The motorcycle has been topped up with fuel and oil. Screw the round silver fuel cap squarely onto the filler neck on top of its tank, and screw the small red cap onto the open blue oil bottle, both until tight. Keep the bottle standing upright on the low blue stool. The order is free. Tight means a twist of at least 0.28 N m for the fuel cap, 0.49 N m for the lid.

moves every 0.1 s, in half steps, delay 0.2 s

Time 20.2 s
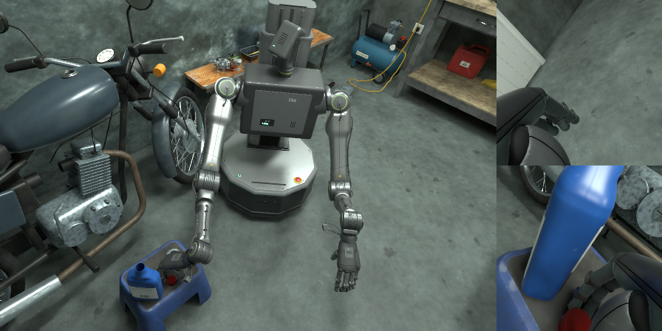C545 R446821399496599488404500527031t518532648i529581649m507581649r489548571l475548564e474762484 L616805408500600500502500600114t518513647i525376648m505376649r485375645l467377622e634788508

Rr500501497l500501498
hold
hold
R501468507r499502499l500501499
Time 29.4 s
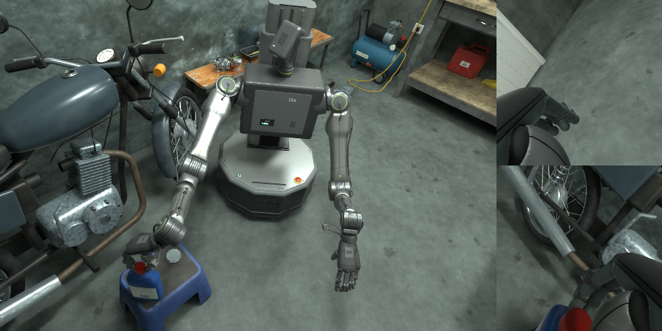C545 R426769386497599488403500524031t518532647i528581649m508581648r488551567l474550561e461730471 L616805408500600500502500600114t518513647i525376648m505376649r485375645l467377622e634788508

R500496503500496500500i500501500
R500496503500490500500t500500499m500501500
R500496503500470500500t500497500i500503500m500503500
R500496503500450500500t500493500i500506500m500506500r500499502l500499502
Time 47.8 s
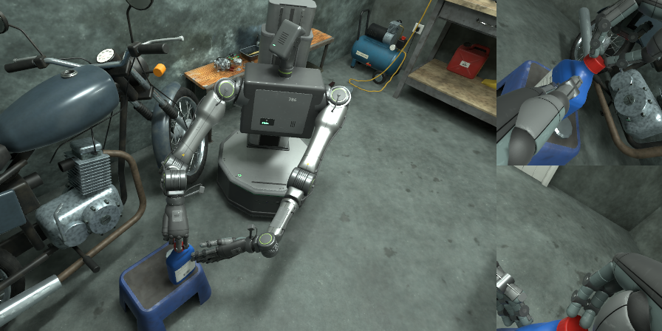C545 R457766410492600495521497402010t506541645i529571647m507568644r488551568l474549561e435764501 L485784434439526575569471566036t566376588i532329615m505316620r479328616l453353601e576752484

Li501503503m499505504
Rt512501501i499502501m500506503 Lm499504504
Rm500506504r500500501l501500501
R491550505506496500500t512500502 Lm499504505
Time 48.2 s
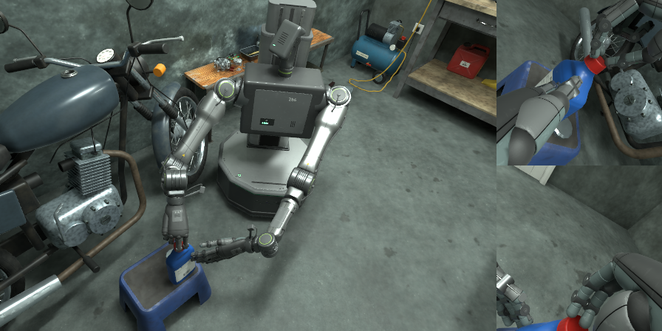C545 R457766410492600495521497402010t506541645i529571647m507568644r488551567l474550561e435764501 L485784434439526575569471566035t566376588i532329615m505317620r479328616l453353601e576752484

R491548505506486500500t513503501i499501501m500505503 L502502509
R491542505507476499500t513505500i499500501r499500499 L505502506
R491538502507472499500l500500499 L507502505
R491530502506472498500m500504503 L505500503m500504505
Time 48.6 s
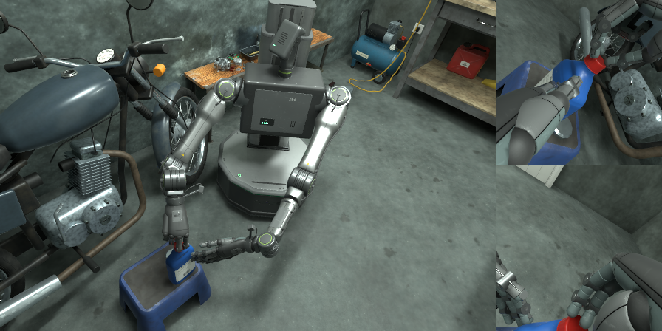C545 R457766410491600495529498404011t507541645i529573647m507568644r488551568l474550562e434763501 L485784434440526575570471566035t566376588i532330615m505317620r479328616l453353601e576752484

R493522501506474495500t510506500i498497500m500503503 L505500503
R493514501507476493500r500501499 L505500503
R494506500507478493500 L507500505
R496500498506480492500t506505500i499497500 L505498503
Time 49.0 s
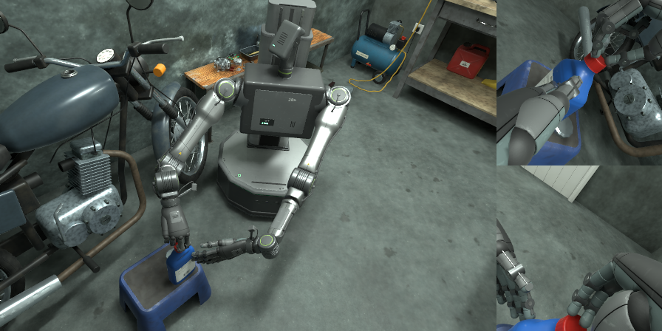C545 R457765410494600496546499411013t512541646i528575648m507569646r488551567l474550561e431759501 L486785434440526576570471565034t566376588i533331617m504318623r479328616l453353601e577751483

R496494498506482492500t505504500m500504502 L505498503i499500501m501502502
R497490500505484493500t504501500i500498500m500505502r500499502l501499502 Li499499499
R499488501503486495500t503496500i500501500m500506502r500499503l502496504 Li499498498
R501488501502490496500t501492501i500503500m501507502r500497510l501498508 Lm501500499
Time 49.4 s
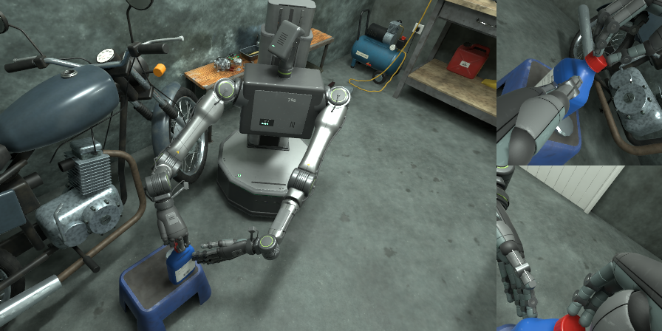C545 R456765410500600500557500418015t517541647i528575649m507573648r488551568l474549562e429755499 L487785434441526577571470564033t566376588i532331617m505320625r479328616l453353601e577750483

R501492501l500499507 Lm501499499
Lm500498497
Ri500501500r500500503l500500502 Lm500498497
Lm500498498
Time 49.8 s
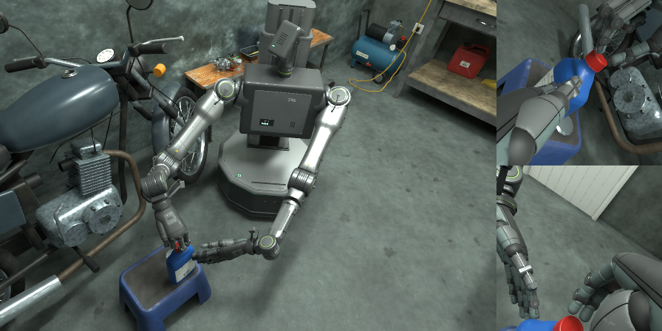C545 R456764410501600501560500420027t517533648i528578649m508579649r488548577l474547570e428753498 L487785434441525577571470564034t566376588i532329616m506320623r479328616l453353601e577750483

L503498503
hold
R500500500
R500502500
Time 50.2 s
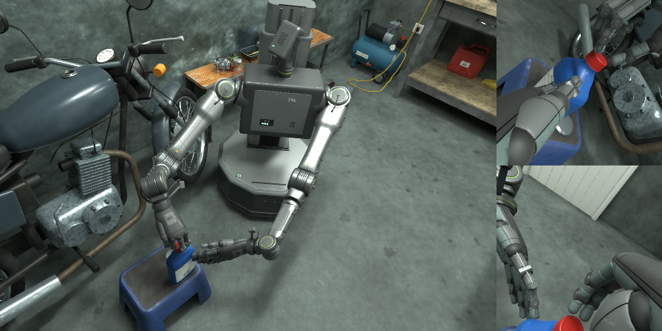C545 R456764410501600501560500420028t517533648i528578649m508579649r488548579l474547571e428753498 L487785434441525577571470564035t566376588i532329616m506317621r479328616l453353601e577750482

hold
hold
hold
R500502500
